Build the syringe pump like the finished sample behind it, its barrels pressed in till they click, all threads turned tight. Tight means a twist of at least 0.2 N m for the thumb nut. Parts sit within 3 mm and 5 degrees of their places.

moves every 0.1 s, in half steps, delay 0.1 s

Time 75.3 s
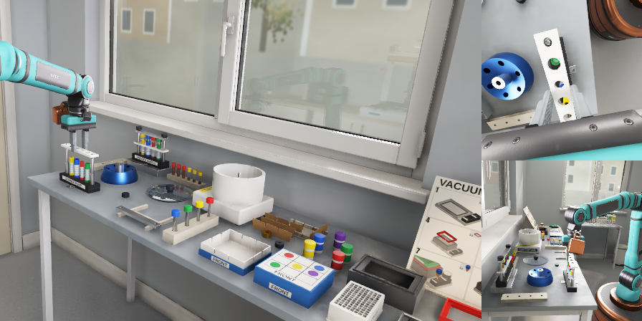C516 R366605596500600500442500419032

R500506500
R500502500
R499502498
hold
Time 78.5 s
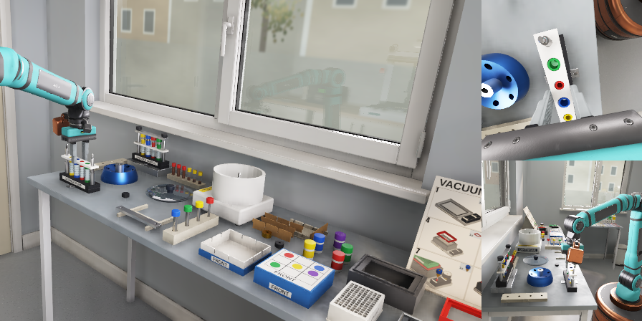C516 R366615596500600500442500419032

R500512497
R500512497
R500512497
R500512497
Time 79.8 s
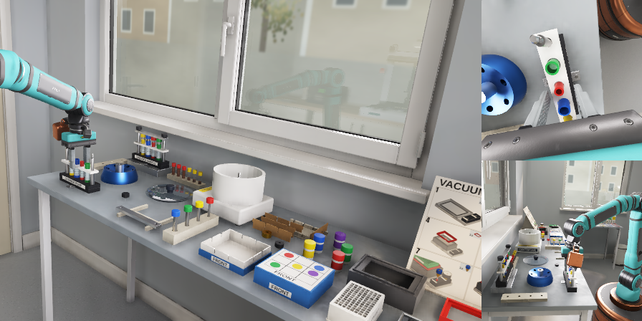C516 R366620595500600500442500419044

R500470497
R510446493500504500500
R524424485500508500500
R552410470500512500500
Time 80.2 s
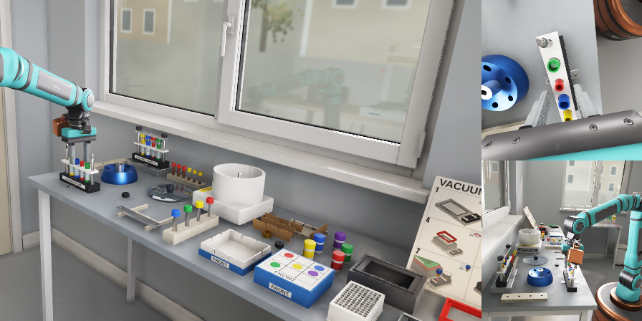C516 R367614595500600500441500419044

R583408451500516500500
R611422434500520500500
R629440424500524500500
R638460418500528500500
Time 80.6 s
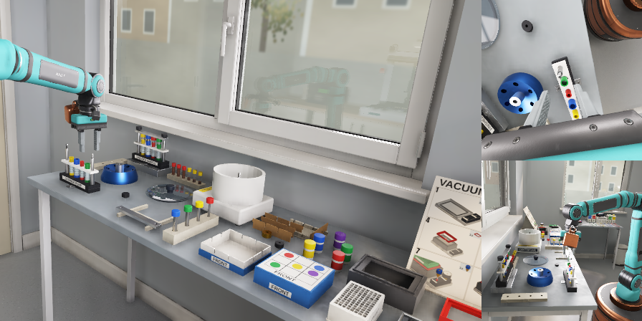C516 R381600587500600500433500426044

R645474415500530500500
R645486413499530499500
R646494413500530497500
R647498413500532497500
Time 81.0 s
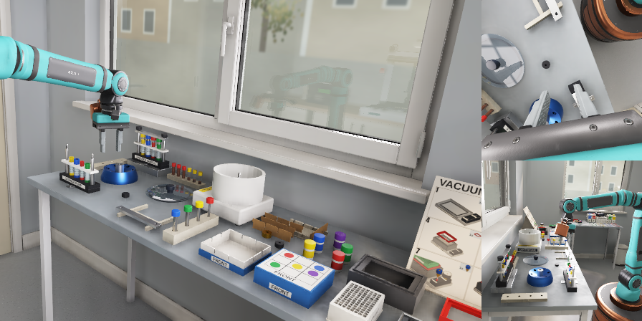C516 R405596573499600500422499438044

R646500412500532497500
R646500414498534499500
R645502413498532499500
R646502414498532499500
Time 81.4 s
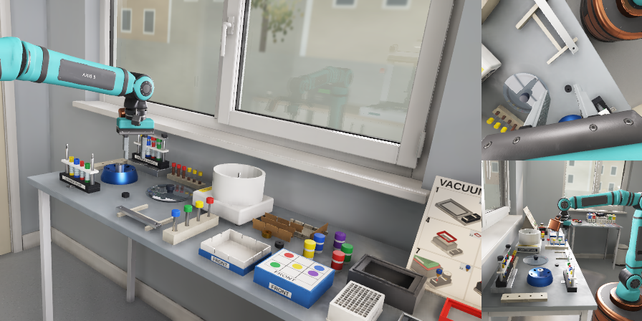C516 R429596559499600500411499454044

R647504414499530497500
R647506413499528497500
R647510413499526497500
R645516414499524497500
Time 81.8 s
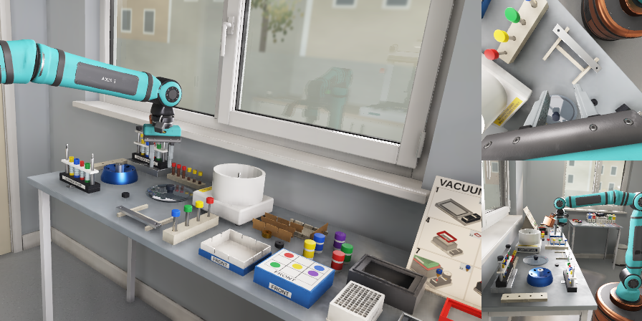C516 R453597545499600501405499470044

R639520418499522498500
R627528425499518498500
R608534436498512498500
R581542450
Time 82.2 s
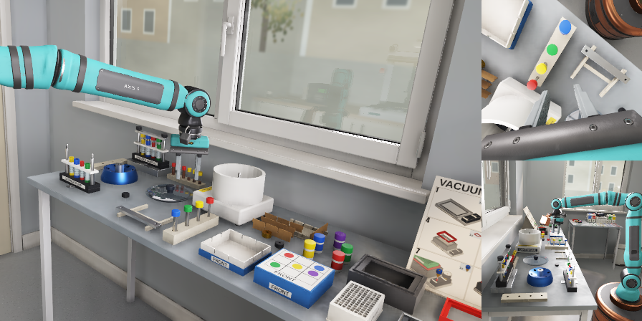C516 R476601532499600501402499482044

R555546467
R530540481
R512530492
hold
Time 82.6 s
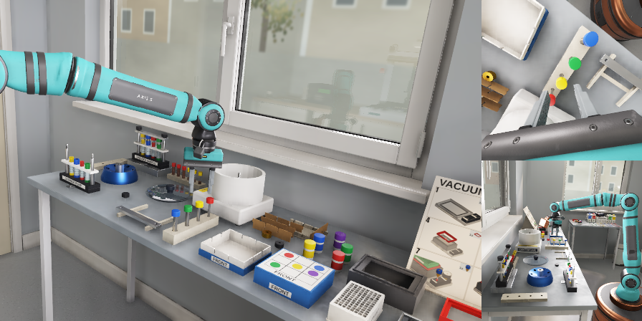C516 R486608526500600500401500483044

hold
R498500500
hold
hold
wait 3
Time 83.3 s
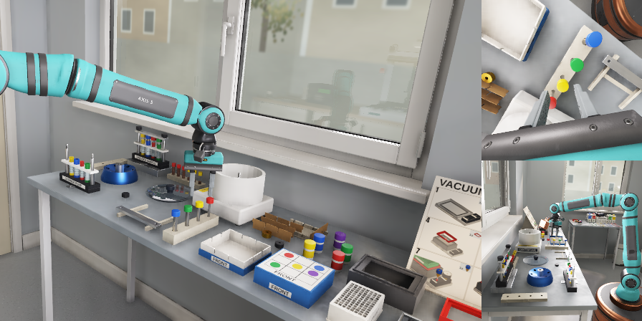C516 R486609526500600500401500483044

R496496499
hold
hold
R496498499
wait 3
R496504499
R496514499
R496530499
R498540500
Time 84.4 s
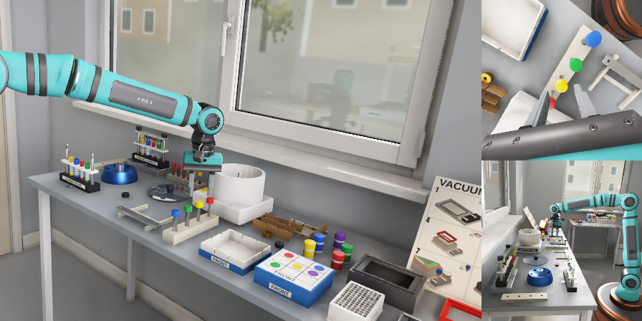C516 R485610526500600500401500483044

R498538500
R498528500
R498516500
R496508497
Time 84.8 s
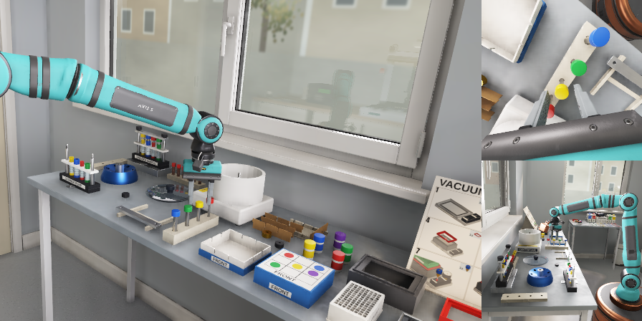C516 R485617527500600500401500483044

hold
hold
R498498500
R498498500500502500460
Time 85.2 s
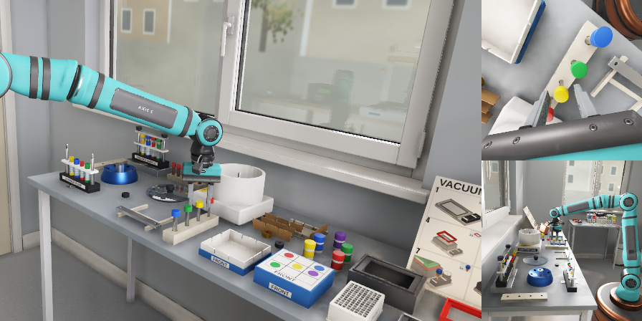C516 R485618526500600500401500483044

R498498500500502500460
R498496500500500500467
hold
hold
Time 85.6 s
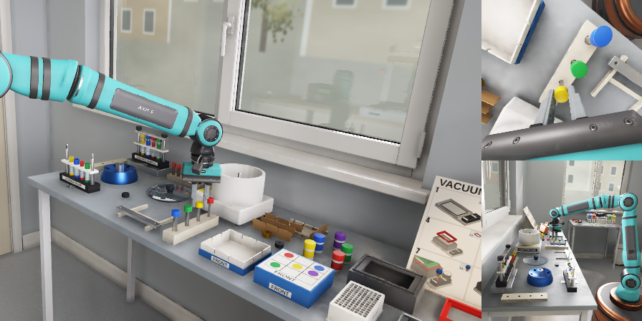C516 R485618526500600500401500484023

hold
R498486500
R498474500
R496448499
R494424501
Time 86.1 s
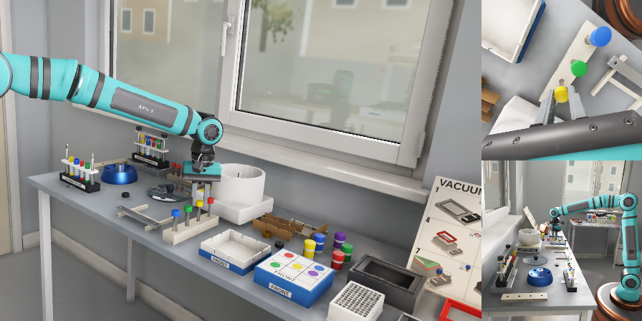C516 R485617527500600500401500484023

R480396509500498500500
R463378518500494500500
R435374536500490500500
R410384551500486500500
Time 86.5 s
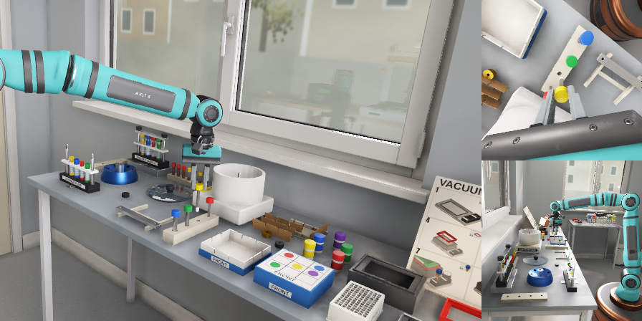C516 R483602528500600500402500483023

R390406564500482500500
R376424571500478500500
R366444574502476500500
R362456577501474502500
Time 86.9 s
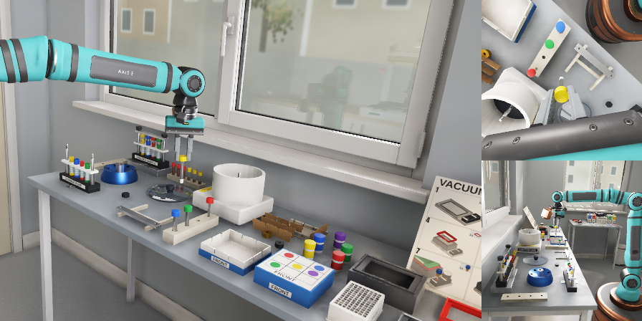C516 R467585538501600499404501473023

R359468579501474503500
R358476580499472502500
R356482582500472500500
R357488582502470501500
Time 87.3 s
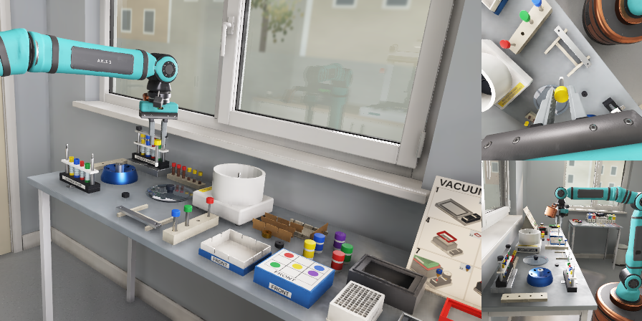C516 R444579551500600499409500459023

R356492584502470501500
R357496582501470503500
R357500583501470503500
R357502584502472501500
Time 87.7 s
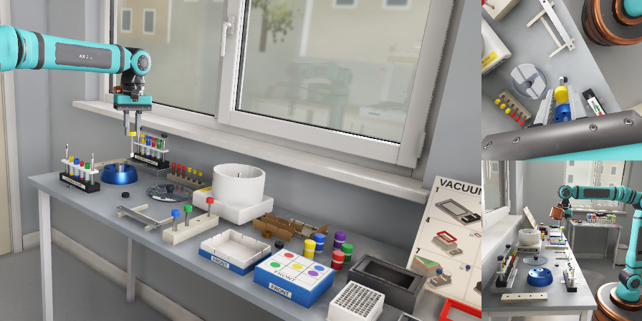C516 R420577565501600499417500444023

R357504583502472501500
R357506582502474501500
R358508582500474503500
R357510582501476501500
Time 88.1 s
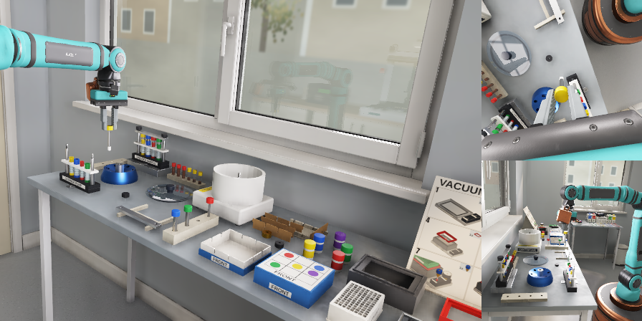C516 R397578579501600500428500431023

R360516583501478501500
R364520579501482501500
R376524571501484502500
R393530562501488502500
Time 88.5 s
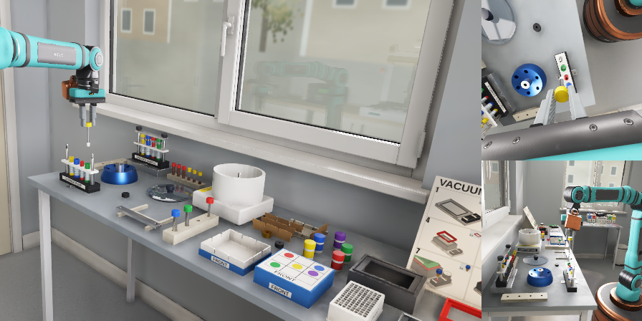C516 R373580593501600500437500422023

R418536548
R440540534
R465536520
R481528508
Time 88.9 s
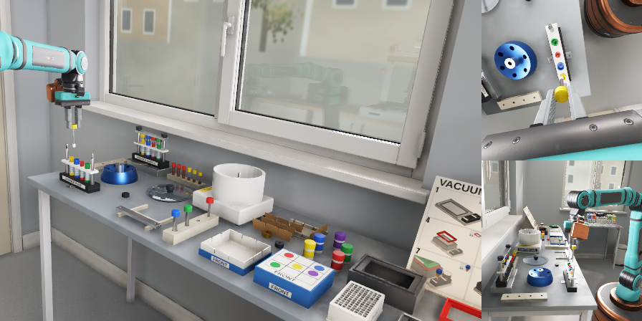C516 R358586602501600500442500419023

R494516502
hold
hold
hold
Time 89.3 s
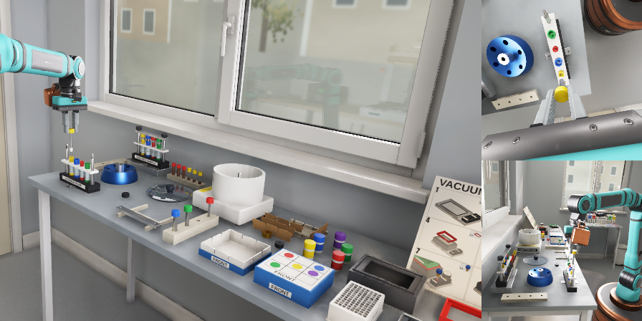C516 R355590603500600500442500419023

hold
hold
R502498496
R505498496
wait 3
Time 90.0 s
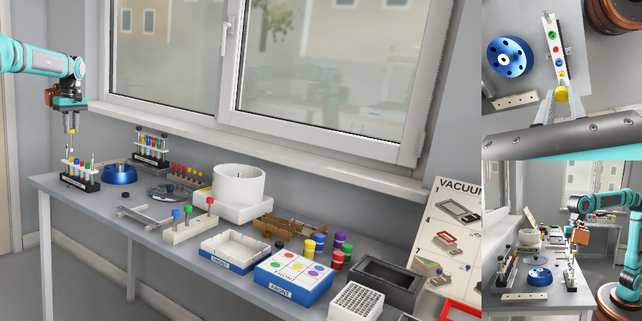C516 R356590603500600500442500419023

hold
R499506496
R498516497
R498522497
R499524498
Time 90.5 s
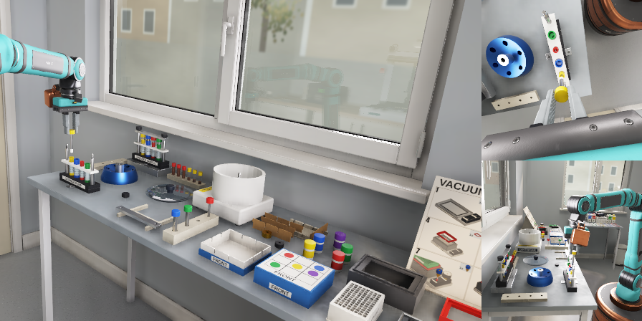C516 R356591603500600500442500419023

R500526497
R500528497
R500538497
R502550499
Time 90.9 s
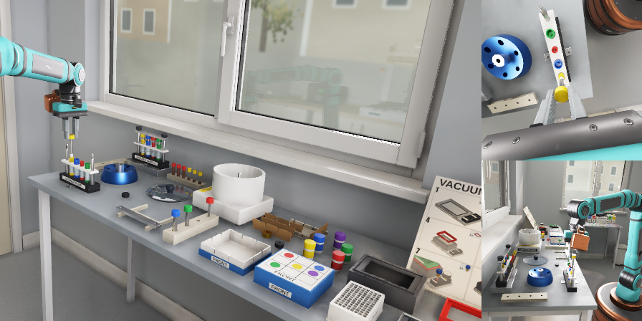C516 R356596603500600500442500419023

R503560498
R503562498
R502550496
R500534497
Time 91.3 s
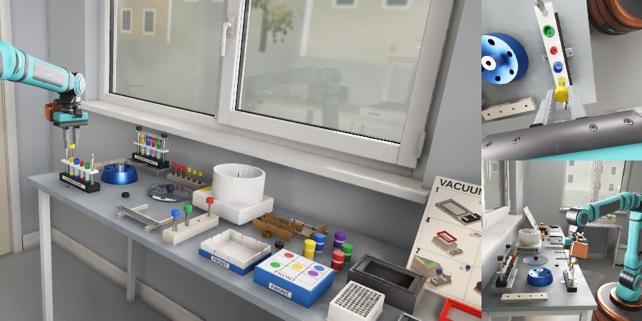C516 R356606603500600500442500419023

R500520497
hold
R502502499
hold
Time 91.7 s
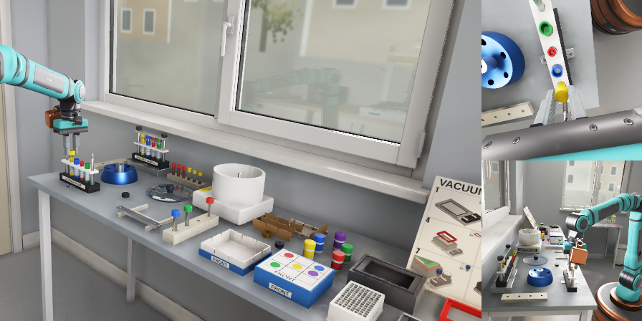C516 R356611603500600500442500419023

hold
R500500497500500500514
hold
R500498497
hold
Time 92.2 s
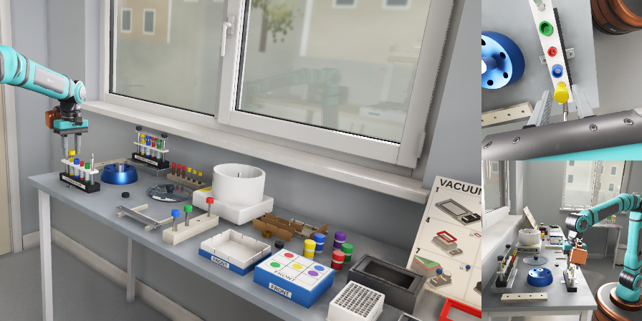C516 R356611603500600500442500419037

R500490497
R502482499
R507466493
R520448483500498500500
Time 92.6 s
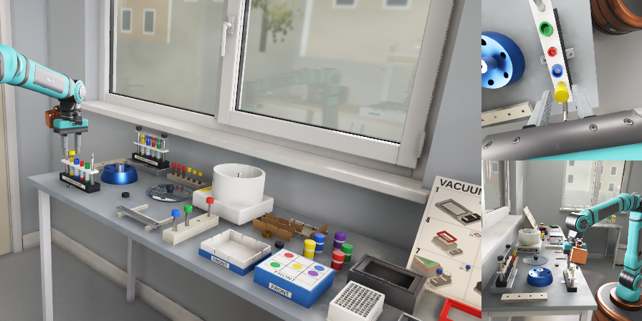C516 R356610603500600500442500419037

R544440461500494500500
R572444436500488500500
R597454415500484500500
R614466401500480500500
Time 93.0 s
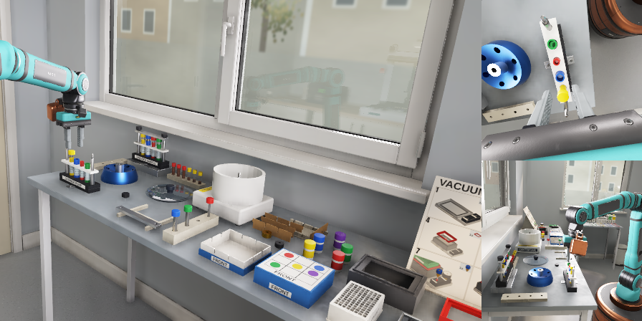C516 R362602598500600500444500417037

R621476396500478500506
R623482394500476500500
R624486393499474498500
R624488392499472498500
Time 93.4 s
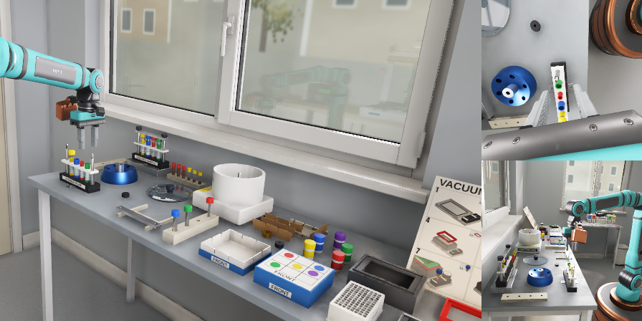C516 R381597582499600501455500411043

R625492394499472498500
R624494393499470498500
R625496393499470498500
R625498391497470499500
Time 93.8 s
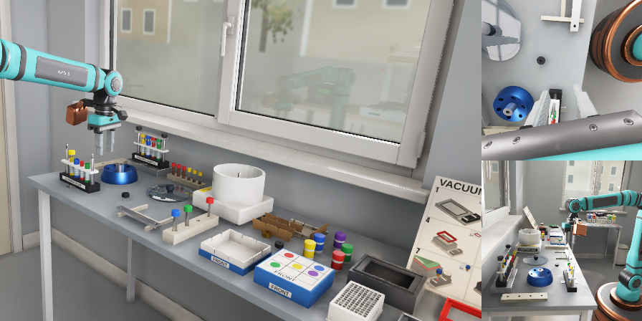C516 R402596564499600501470501405043

R625500392498470499500
R626502393498470498500
R626502393500472498500
R625504393500472498500
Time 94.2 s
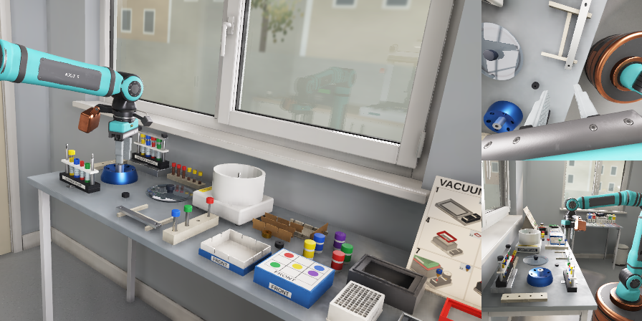C516 R423596546499600501488500401043

R625506393498474496500
R625508392498474496500
R624512393498478498500
R622516396498480498500
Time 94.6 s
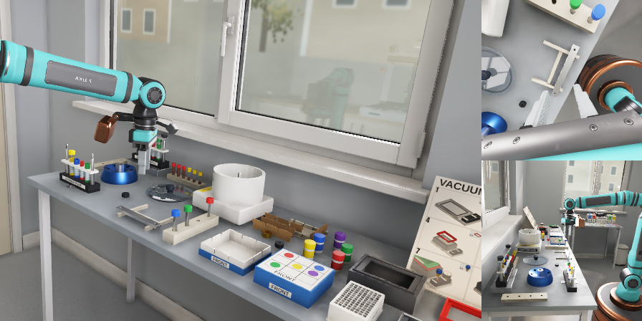C516 R444597529499600501503501400043

R613524403498484498500
R601530413498486498500
R581536429
R560544450
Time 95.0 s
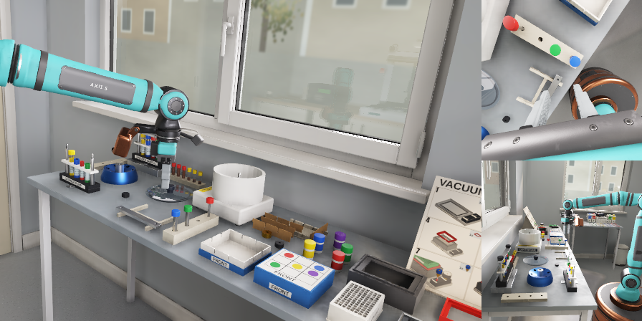C516 R463601513499600501514501401043

R535544469
R517536484
R505522493
R500510498
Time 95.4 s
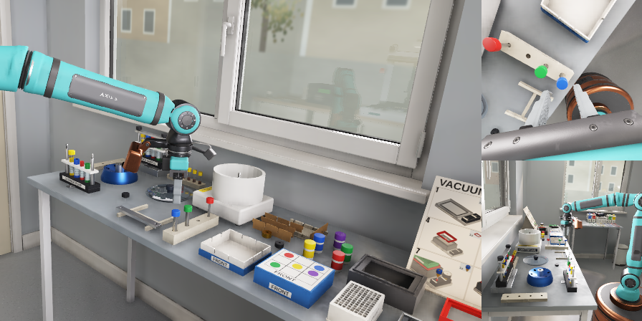C516 R471608506500600500516500401043

hold
hold
hold
hold
hold
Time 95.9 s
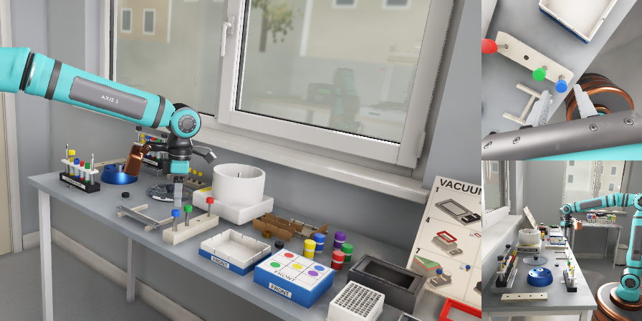C516 R472609506500600500516500401043

R496498499
R494498501
hold
hold
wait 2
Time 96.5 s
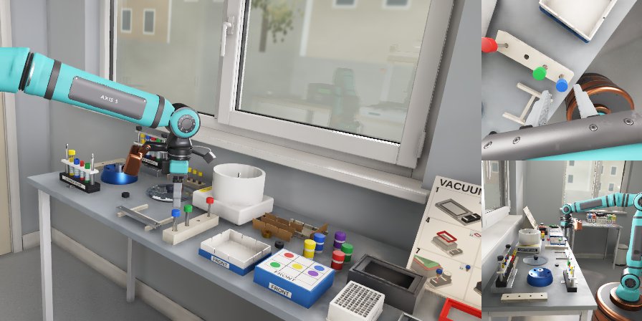C516 R471609506500600500516500401043

R496506497
R496516497
R496530497
R498540500
R498538500
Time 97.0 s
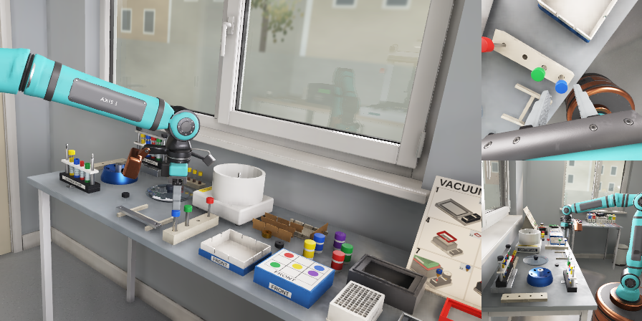C516 R471612506500600500516500401043

R498528500
R496516499
hold
R498502500
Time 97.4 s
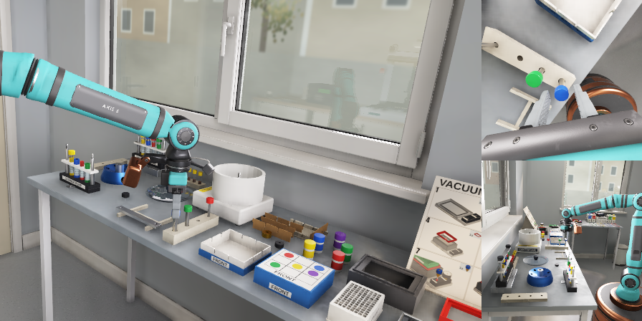C516 R471618506500600500516500401043

hold
R498498500500500500460
R498496500500500500460
R498496500500500500460
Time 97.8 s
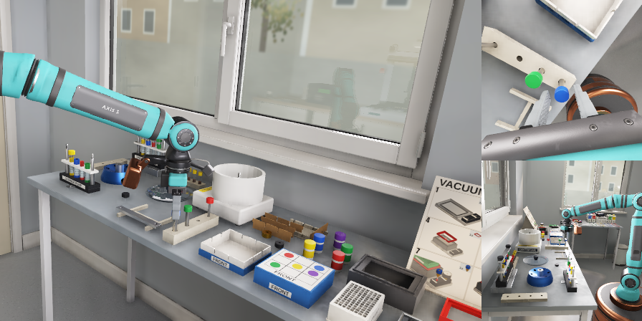C516 R471619506500600500516500401042

hold
hold
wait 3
R496486497
R496472497
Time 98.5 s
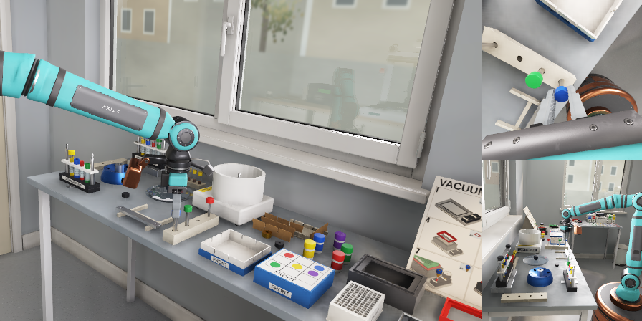C516 R471618506500600500516500401023

R496446499
R493420503
R482392513500502500500
R465372527500506500500
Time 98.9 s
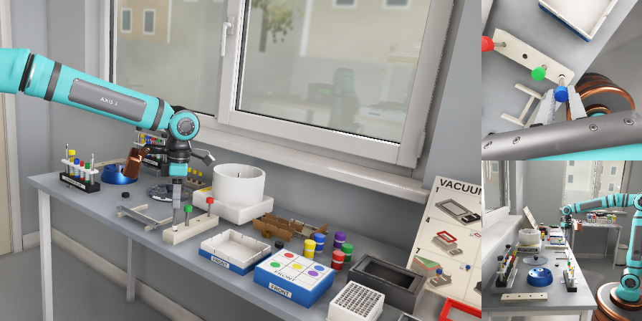C516 R471609506500600500516500401023

R440372549500512500500
R415384568500518500500
R396406586500522500500
R384426595502524500500
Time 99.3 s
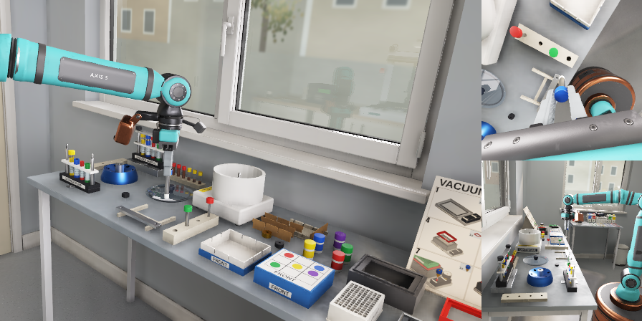C516 R460589515500600499508499400023

R377444600502526500500
R373458602502528500500
R371472605502528502500
R369480607502530502500
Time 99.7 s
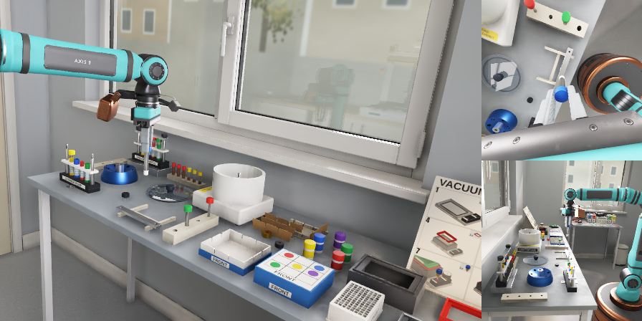C516 R441580532501600499492499400023

R370488609502530502500
R370492609502532502500
R370496610502532502500
R369498609502532501500
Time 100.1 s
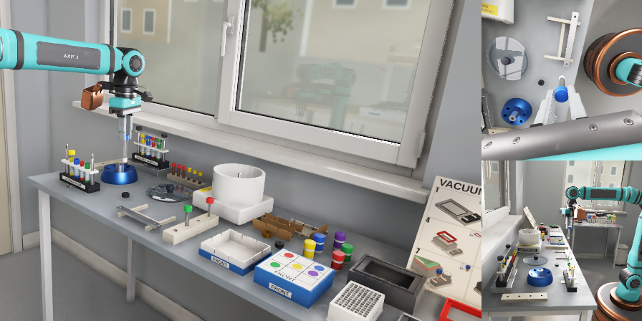C516 R419577550501600499475500403023

R369502608501530502500
R370504607501530502500
R369508609501528502500
R371510609503526501500
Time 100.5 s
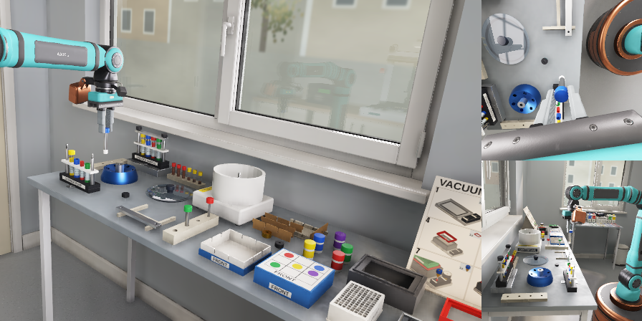C516 R398578568500600499458499409023

R370516608503524501500
R374520604503522501500
R384526595501518502500
R400530584501514502500
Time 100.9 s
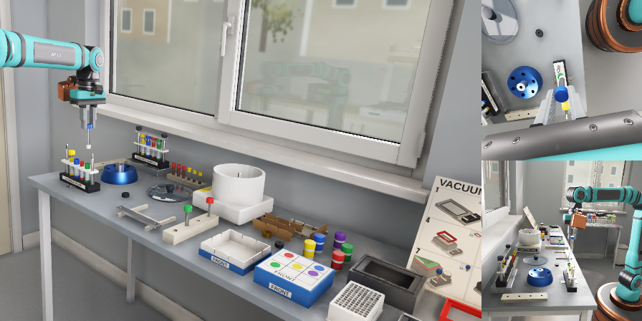C516 R377580586501600500445500416023

R421538565
R443542547
R467540526
R485530513
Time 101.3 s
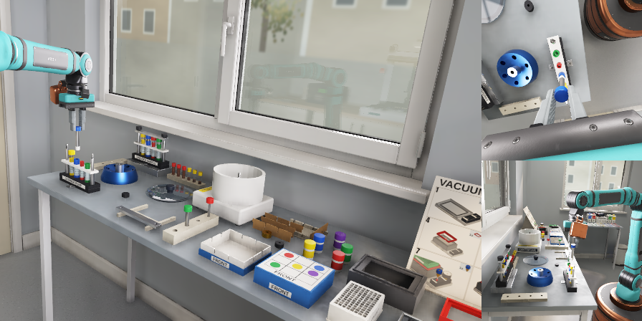C516 R364587597500600500442500419023

R495518504
hold
hold
R500498497
